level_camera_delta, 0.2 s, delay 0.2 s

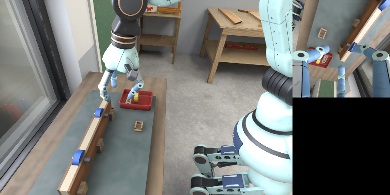R -73 315 427, -15 99 2, -98 -15 13, 62, tips 0 -39 146, 34 19 147, -34 20 146. Base. Camera 508, 2 62 79, 100 -4 0

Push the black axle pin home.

done
